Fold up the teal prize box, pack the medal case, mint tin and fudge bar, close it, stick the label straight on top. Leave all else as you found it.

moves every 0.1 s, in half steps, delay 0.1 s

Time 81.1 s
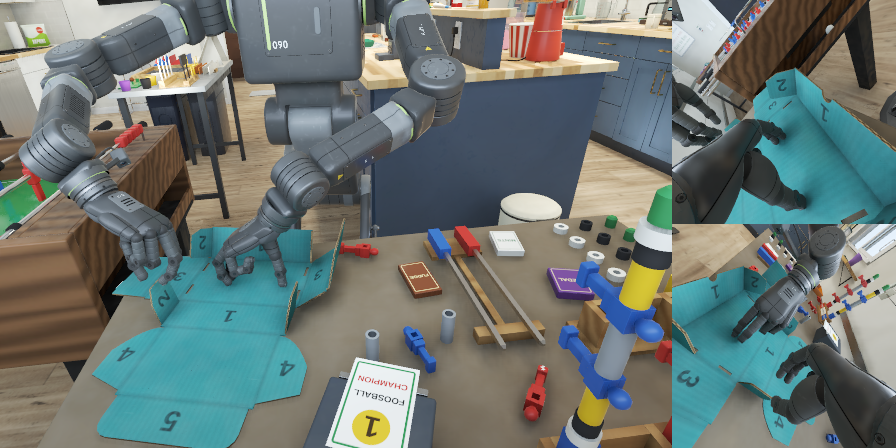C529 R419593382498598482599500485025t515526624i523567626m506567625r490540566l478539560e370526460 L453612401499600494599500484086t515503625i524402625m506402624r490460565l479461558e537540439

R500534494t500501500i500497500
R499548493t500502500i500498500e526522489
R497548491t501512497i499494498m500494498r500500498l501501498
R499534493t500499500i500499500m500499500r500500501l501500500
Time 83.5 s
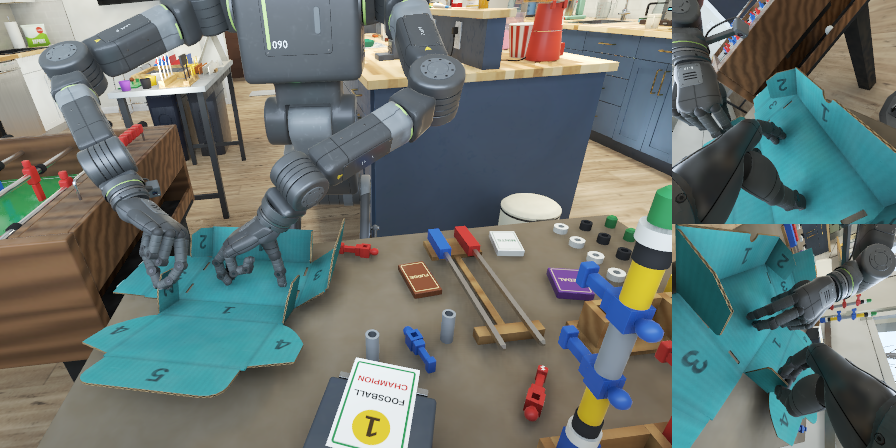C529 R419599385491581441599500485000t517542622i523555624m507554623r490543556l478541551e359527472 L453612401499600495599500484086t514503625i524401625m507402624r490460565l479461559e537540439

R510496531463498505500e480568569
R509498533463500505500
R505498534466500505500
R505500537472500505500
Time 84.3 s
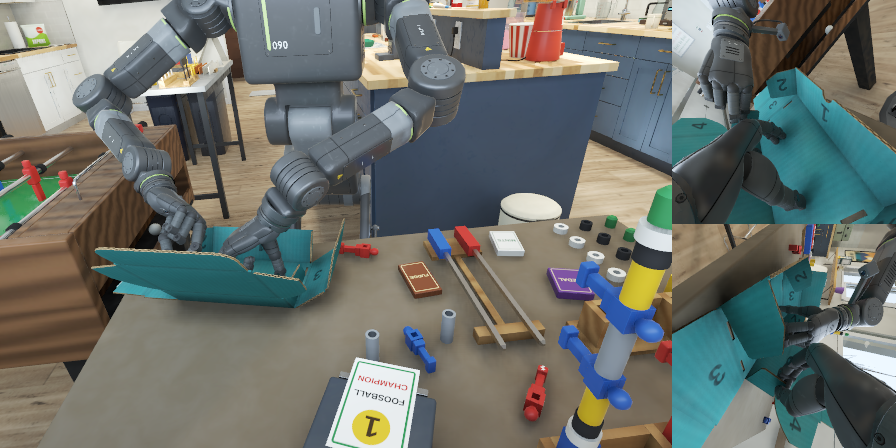C529 R421598396489556418599500486000t516542622i523554624m507553622r490543556l478541551e355547494 L453612401499600494599500484086t514503625i524401625m507402624r490460565l479461559e537540439

R507524537518500499500
R503524530516500499500t503525487
R504518518511500500500
R501512507
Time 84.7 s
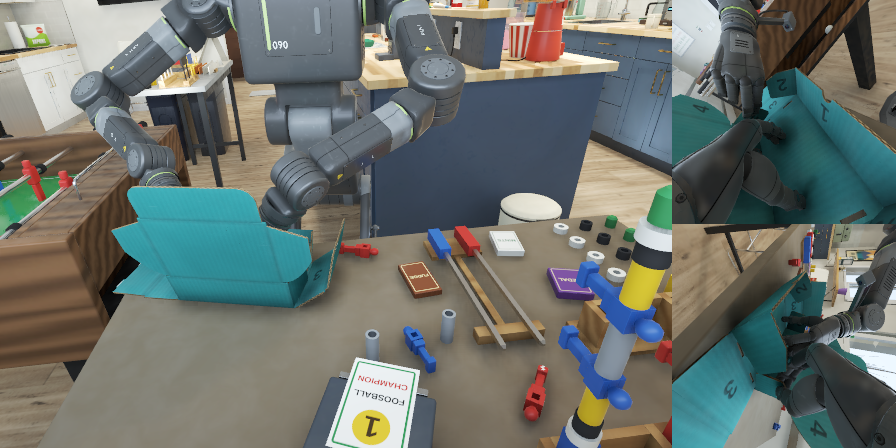C529 R422601402490562422599500487000t515542622i523554624m507554622r490543556l478541551e353546496 L453612401499600494599500484086t514503625i524401625m507402624r490460565l479461559e537540439

hold
hold
L508486503500498494500m500500501
L513454505500496494500t501503499i500499500m500498501r500500501e523462486
Rt506525487 L523414503503490497500t501507499i500495500m500495501
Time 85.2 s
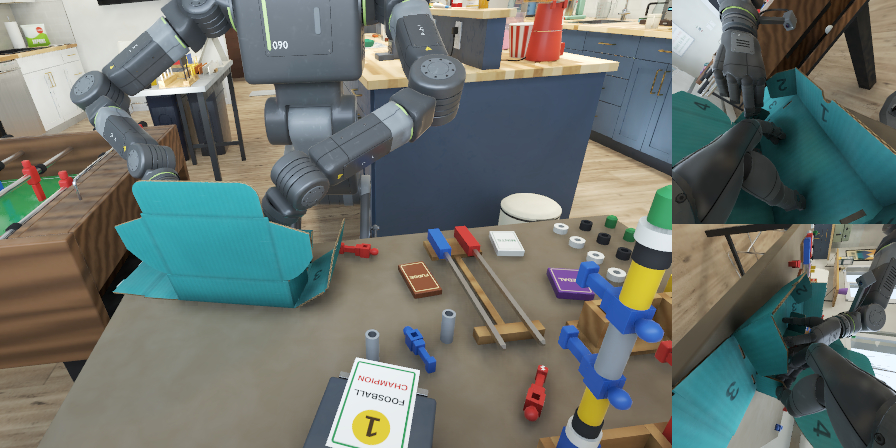C529 R422601402490563423599500487000t514542622i523554624m507554622r490543556l478541551e353545496 L454611402500600495599499484086t514503625i524402625m506401625r490460565l479461559e538540439

R500508503 L535392505506484500500t500508498i500496500m500493500l500500501
L544390508508480503500t500506499i500495499m500494500
L544394508507478504500
L542412507508474506500e565452505
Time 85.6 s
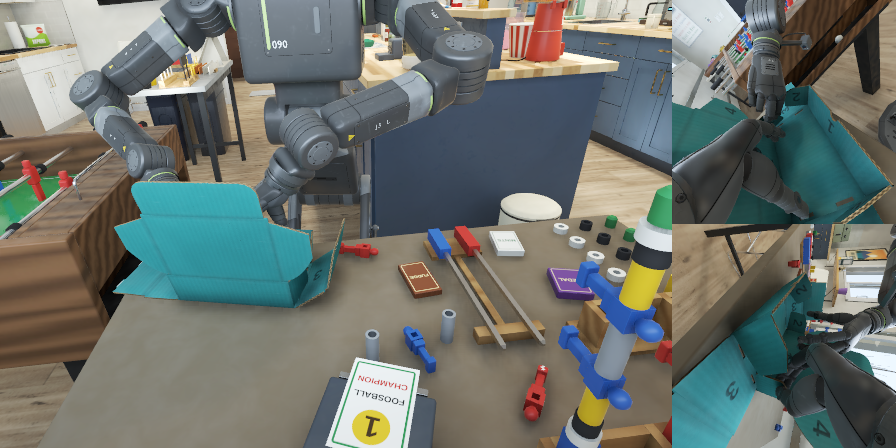C529 R422601402490563423599499487000t515542622i523554624m507554622r490543556l478541551e353545496 L459593403500600497600499494096t515511623i524397625m507395625r490460566l478461560e549530437

L542428507510472505500
L541452508513468507500
L539470507513466507500
L541488505514462509500
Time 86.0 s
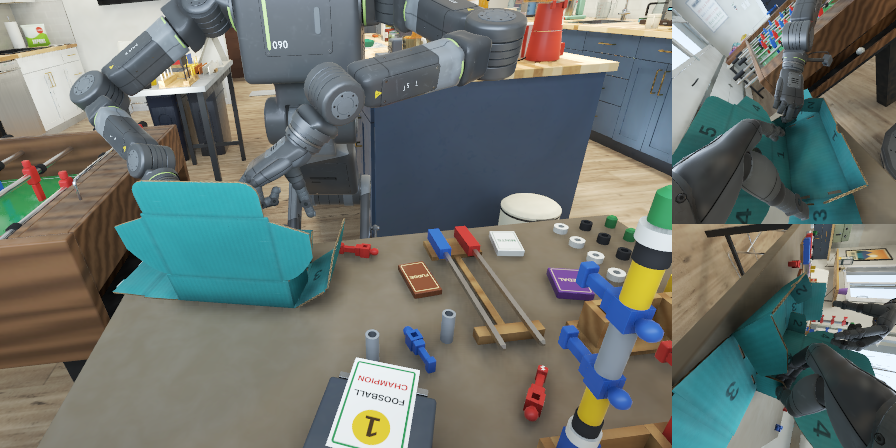C529 R422601402490563423599500487000t515542622i523554624m507554622r490543556l478541551e353545496 L467579404497600503599503512096t515512623i524394624m507394625r490460566l478461560e561522438

L540498504514462509500
Rt507525487m498491496 L541504505514462509500
L538504505513462507500
L539504507513460507500
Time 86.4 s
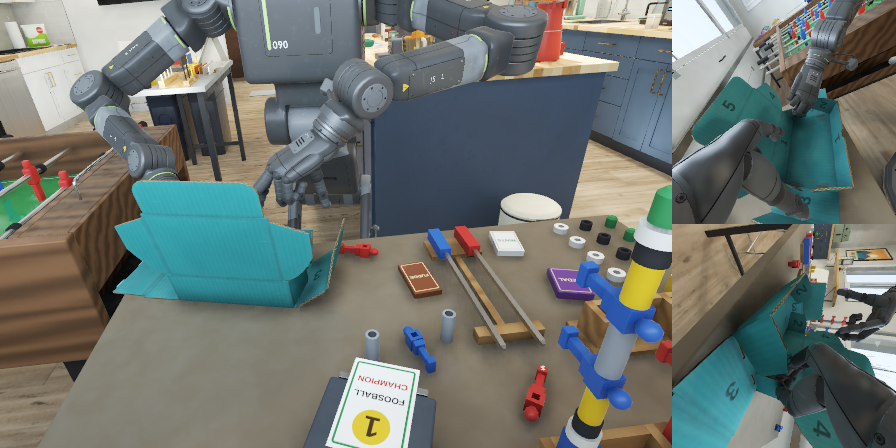C529 R422601402490563423599500487000t515542622i523554624m507554622r490543556l478541551e353545496 L474578405489599510593507537096t515512623i524394624m507394625r490460566l478461560e571522444

L538504505514460509500
L541504505512460510500e544494532
L538504505512460510500e540496531
L539504507514460509500
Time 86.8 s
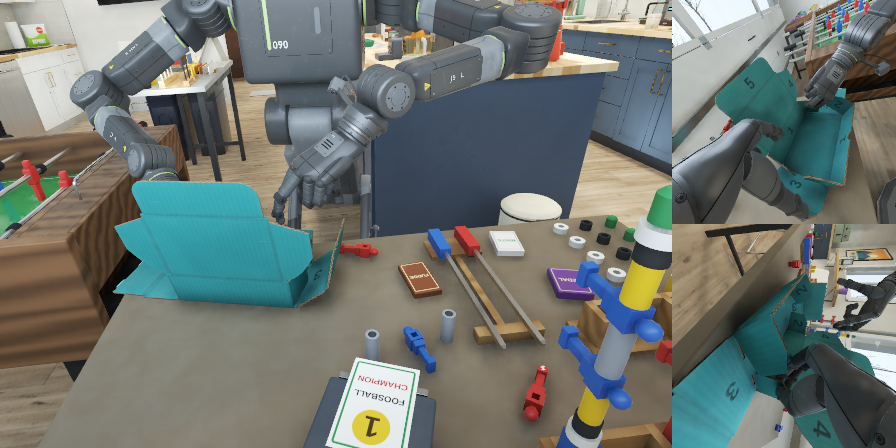C529 R422601402490563423599500487000t515542622i523554624m505554623r490543556l478541551e353545496 L481579406480597514579508561096t515512623i524394624m507394625r490460566l478461560e579522449

L539504507514460509500
L539502507514460509500
L537502507514460509500
L538504505514460509500
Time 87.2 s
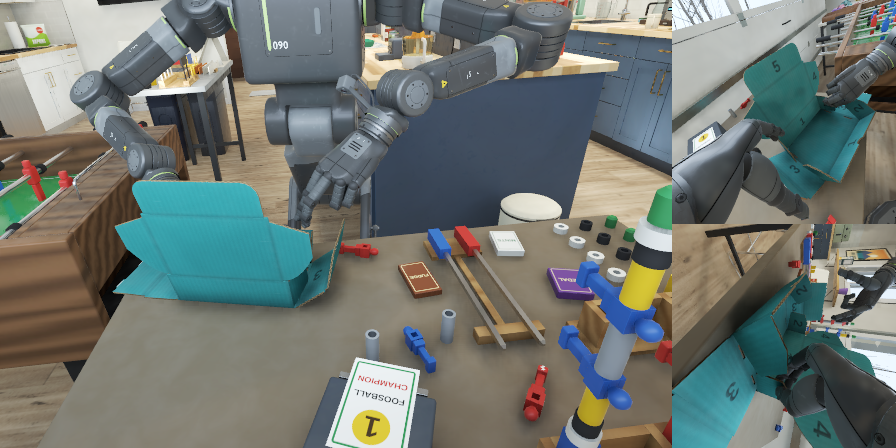C529 R422601402490563423599500487000t515542622i523554624m505554623r490543556l478541551e353545496 L489580408470594516560506580096t515512623i524394624m507394625r490460566l478461560e586522456

L539504507514460509500
L539504507513460507500
L537504507514460509500
L534508507513462507500
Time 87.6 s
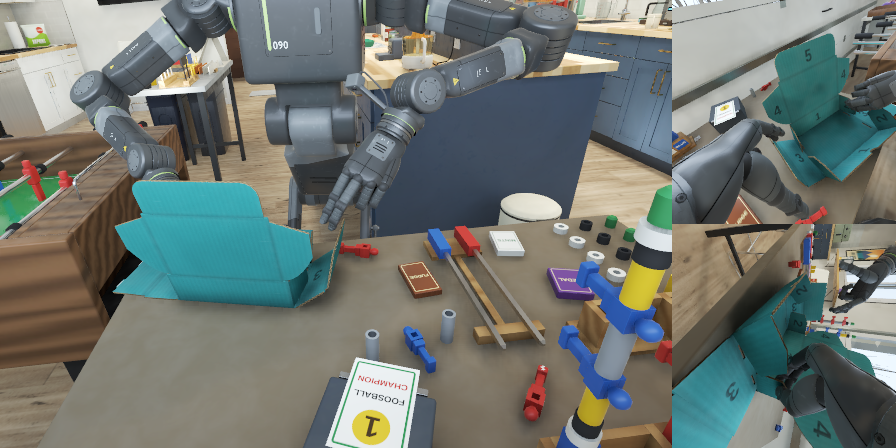C529 R422601402490563423599500487000t515542622i523554624m505554623r490543556l478541551e353545496 L496580409460591515536501593096t515512623i524394624m507394625r490460566l478461560e592524463

L531518507513466507500
Rt508525486m500492496 L520540506508472506500
L505564506507480504500
L491590505
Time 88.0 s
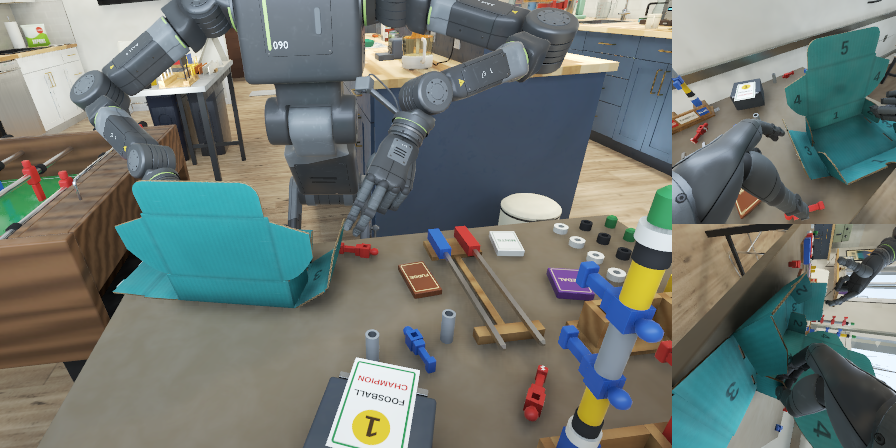C529 R422601402490563423599500487000t515542622i523554624m505554623r490543556l478541551e353545496 L502584410453587512514494599096t515512623i524394624m507394625r490460566l478461560e595526468

L484598504e473548495
L487572504
L493530501500500500500
hold
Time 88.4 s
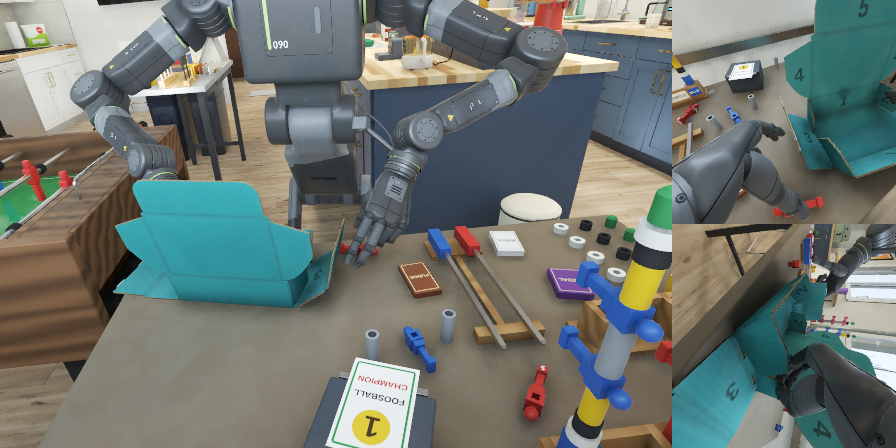C529 R422601402490563423599500487000t515542621i523554624m506554622r490543556l478541551e353545496 L500600411451587511510493599096t515512623i524394624m507394625r490460566l478461560e591534468

L500500500
hold
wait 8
L494508500
L487518498
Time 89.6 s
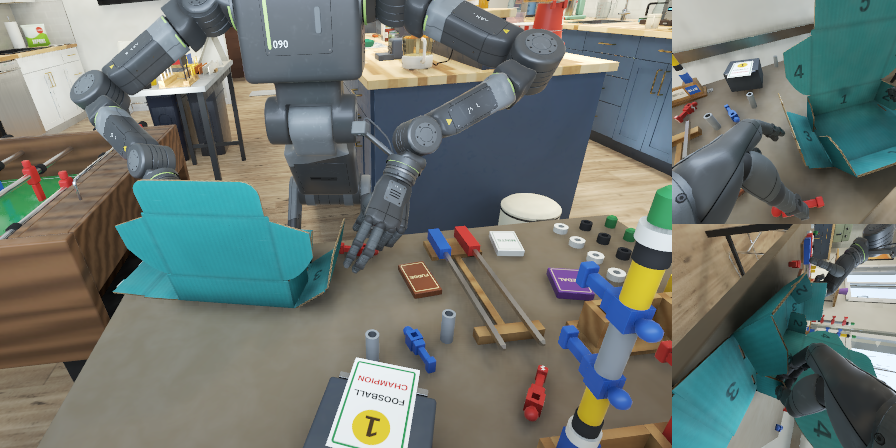C529 R422601402490563423599500487000t515542621i523554624m506554622r490543556l478541551e353545496 L499601411451587511510493599096t515512623i524394624m507394625r490460566l478461560e590535468

L476522501
L466516502497498500500
L462498506497492500500
L459482509496488498500
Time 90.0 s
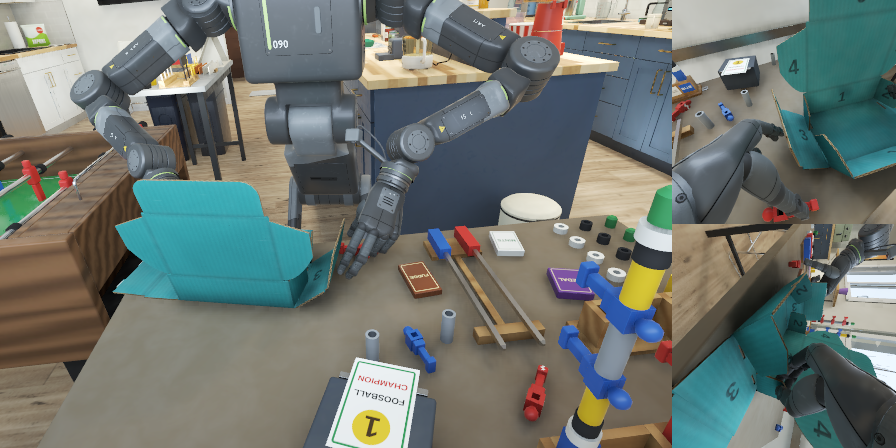C529 R422601402490563423599500487000t515542621i523554624m506554622r490543556l478541551e353545496 L496605411451587511509493599096t515512623i524394624m507394625r490460566l478461560e587539467

L457472507496482498500
R500508503 L454474510496480498500
R501512510507502499500 L452478510496478498500
R502518514511504497500 L450486509493478498500e454540486
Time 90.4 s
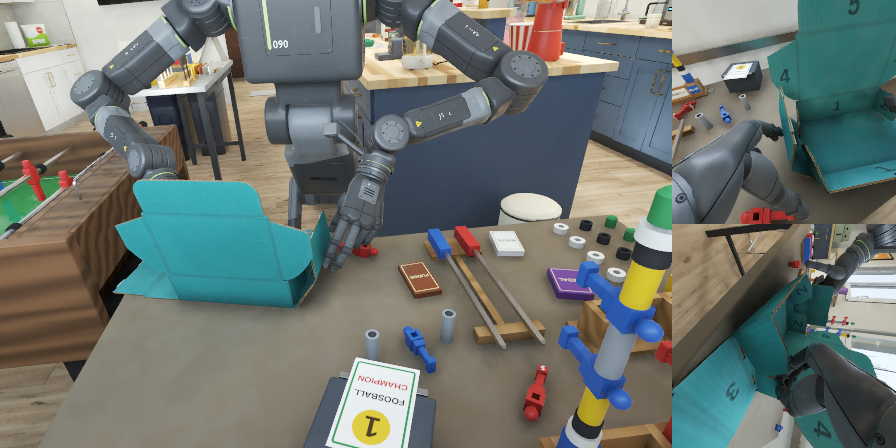C529 R422601402490563423599500487000t515542621i523554624m506554622r490543556l478541551e353545496 L488601412451587503499496600096t515512623i523394624m507394625r490460566l478461560e583545466

R501524513514504498500 L452500507493480498500
R498528504513502499500 L460512507494484500500
R499530496513500499500i497484492m500492497 L474512505497490500500
R496532490511500500500
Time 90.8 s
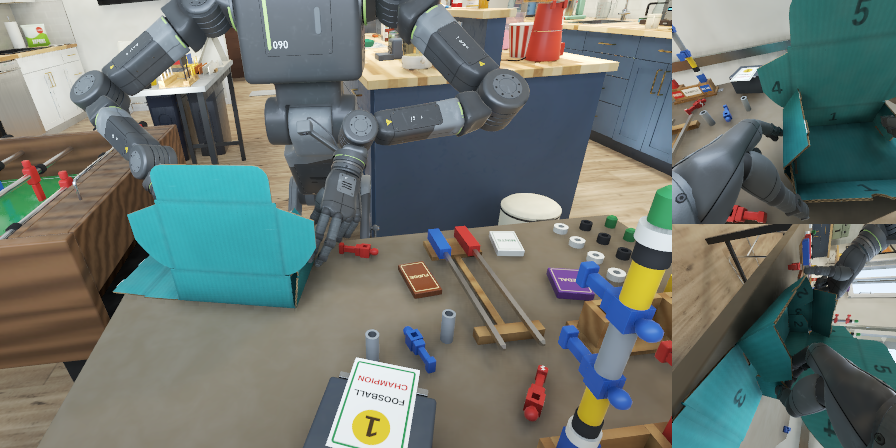C529 R422604404490568427599499485000t516543621i523555624m506554622r490543556l478541551e353545495 L479600414452588493485500599096t515512623i523393624m507394625r490460566l478461560e574553465

R496532493t503523488i499486493m499490495 Li501502501
R492530494507502502500 Li502503501
Li502504501
L496502496
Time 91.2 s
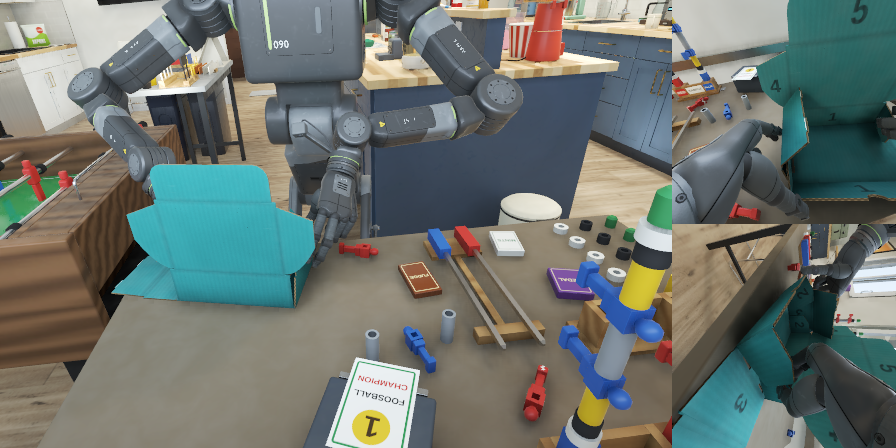C529 R423605404491570429599498486000t515544620i523556625m505555623r490543556l478541551e354544492 L478601414452588491483501599096t515512623i523392624m507394625r490460566l478461560e572554465

hold
L496502498
hold
L493502498501500499500m500501500
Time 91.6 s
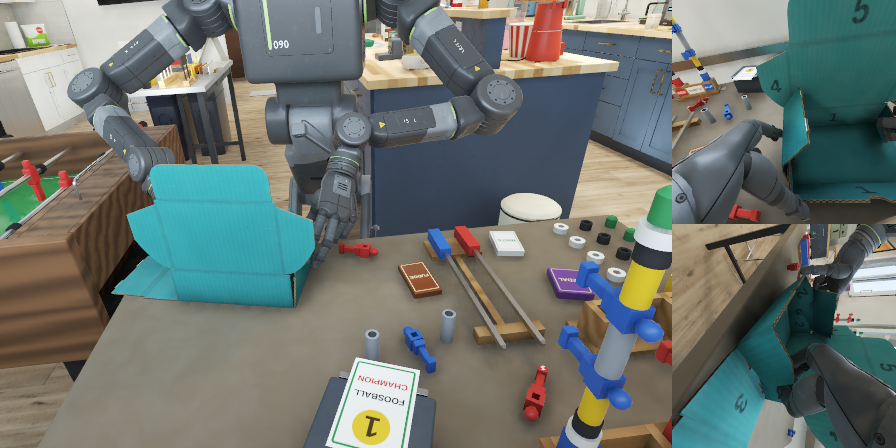C529 R423605404491570429599498485000t515544620i524557625m504555622r490543556l478541551e354544492 L478601414453588491483501598096t515512623i523396625m507394625r490460566l478461560e572554465

L484500498501496499500
L482500498501494499500t500496502i502501501m500503500
L485500495
L492500491t500499500i501505501m500503500
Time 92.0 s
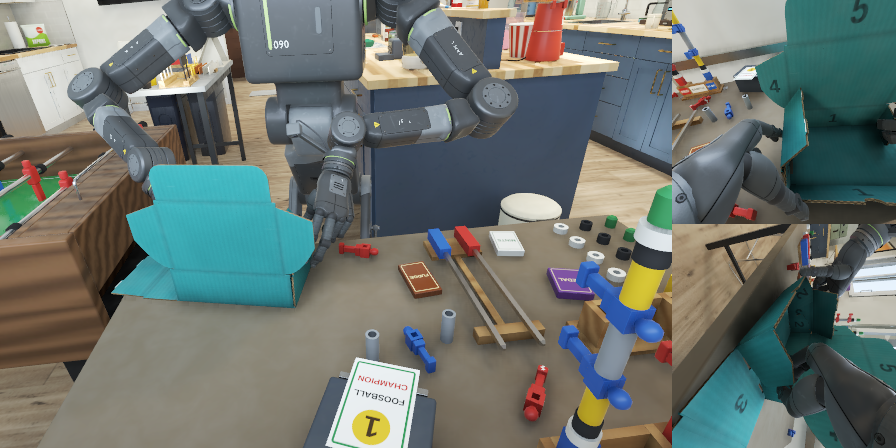C529 R423605404491570429599498485000t515544620i524557625m504555622r490543556l478541551e354544492 L476601414454588490479501598096t515512623i523395625m507396625r490460566l478461560e570556464

L495500489t500496501i501503501m500501500
L496500490t500491503i501504502m500503501r500499498l501500498
L496502490t500485504i501505502m500505501r500500497
L497502489i501506502l501500497
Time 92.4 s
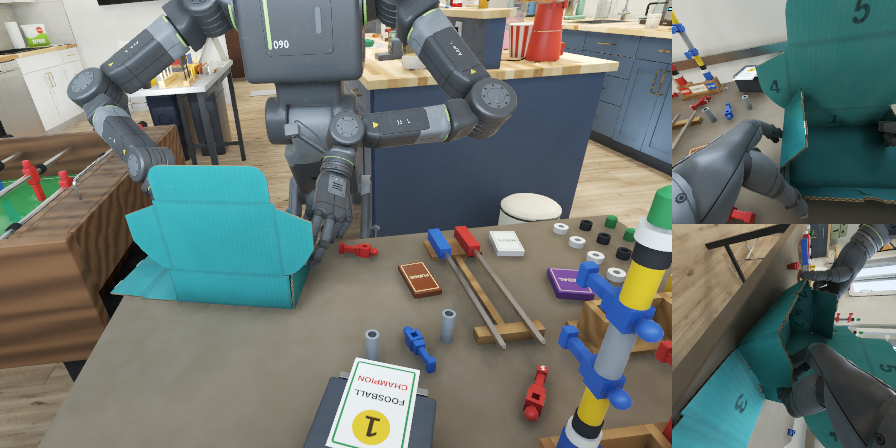C529 R423605403491570429599498485000t515544620i524557625m504555622r490543556l478541551e354544492 L476601413454588490479500598095t515508624i522397625m506399626r490460565l479461559e569556464

L497502489t500489502i501506502m500505500r500500497
L497502489t500493501i501505501r500500497l500500498
L497502489i501505501l500500498
L496502490t500496500i501504500m500502499r500500497l500500498
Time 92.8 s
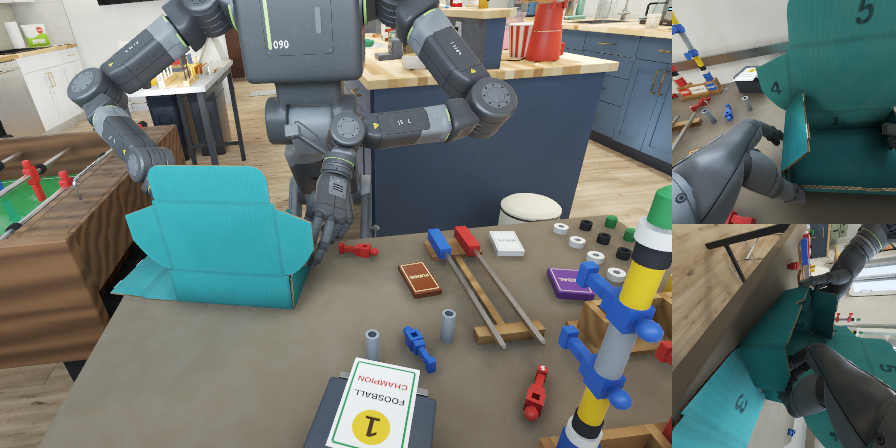C529 R423605403491570429599498485000t515544620i524557625m504555622r490543556l478541551e354544492 L476601411454588489479501598078t515496627i522402627m506404626r491460561l479461556e569556463

L496502490t500495500i502504501l501499498
L497502489i502504500m500502500r499499497l500499498
L497500489t500495499i502504500m500502500l500499498
L499500490l500499498
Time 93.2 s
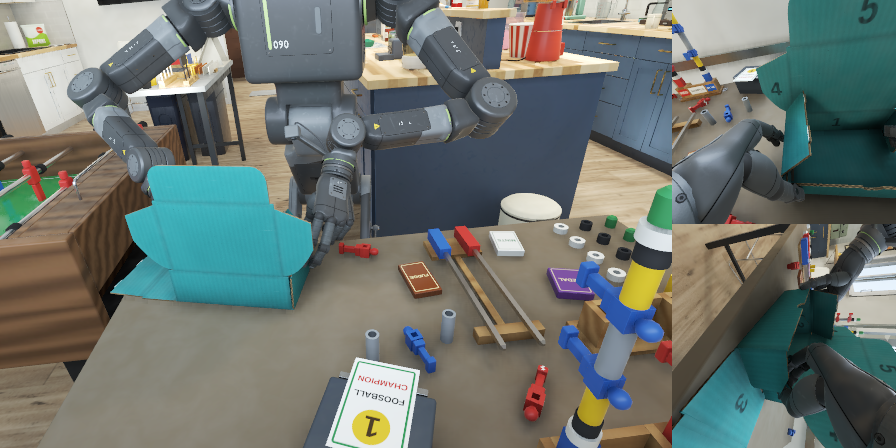C529 R423605403491570429599498485000t515544620i524557625m504555622r490543556l478541551e354544492 L477601410454588489479501598073t516494627i522406627m506406626r490459558l479460553e569556463

L499500490t500495500i501504500m500502500r500499499l500499498
L499500490t500494500i501506500m500504500
Lr500499499
Lt500494499r500499499
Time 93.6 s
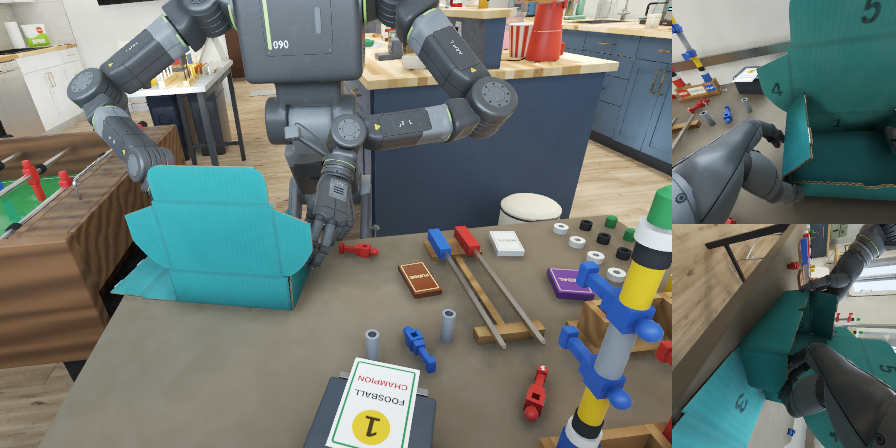C529 R423605403491570429599498485000t515544620i524557625m504555622r490543556l478541551e354544492 L477601409454588490479500598068t516492626i522409626m506410626r490459557l478458551e569555463

Lt500493499i501505500m500502500r500498499
Lt500493499i501506500m500503500
Lt500492499i501508500m500504499
R494526500e502492487 Lt500491499i501509500m500505499
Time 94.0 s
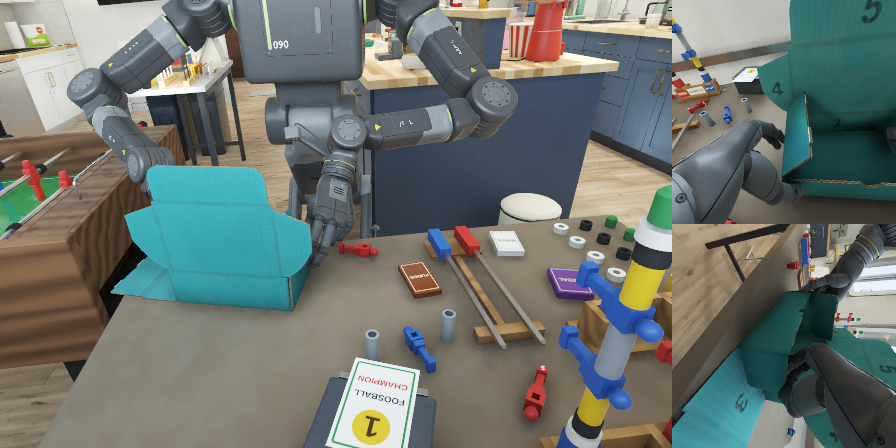C529 R423605403491570429599498485000t514544620i524557625m504555622r490543556l478541551e354544492 L477601408454588490479500598063t515490625i522409626m506413625r490457556l478458551e569555463

Re499478476 Lt500490499i501510500m500505499
Re498468469 Lt501489499i501510500m500505500
Re498468469 Li501510500
Re501470469 Lt501492499
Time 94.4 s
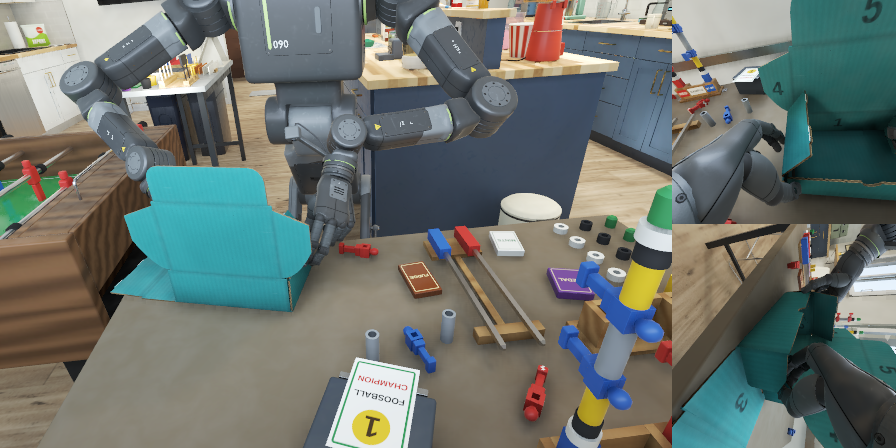C529 R423605403491570429599498485000t514544620i524557625m504555622r490543556l478541551e353540489 L477601408454588490479500598056t515487625i522412626m506419625r490457556l478458551e569555463

Re502472470 Lt500495499i502508500
Re504474472 Lt500498500i502507500m500498501r500501501l500500501
Re505478473 Lt500499500i502506500m500498500r500501502l500501502
Re506478472 Lt500499500i501505500m500498500r500501503l501501503
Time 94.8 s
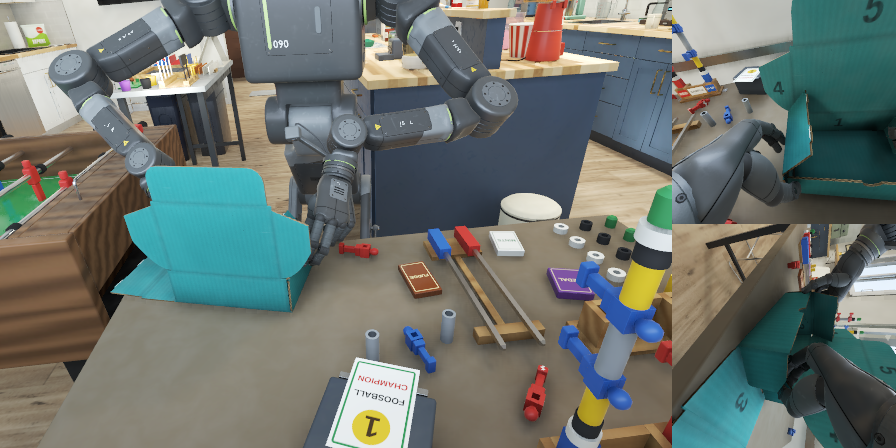C529 R423605403490570429599498485000t514544620i524557625m504555622r490543556l478541551e352533485 L477601408454588490479500598056t515487624i522413625m506419625r490457556l478458551e569555463

Re506478472 Lt500499500m500498500r500501504l501501503
Re508480473 Lt500500499r500501504l501501503
Re511480473 Li501504500r500501503l500501503
Re512478472 Lr500501503
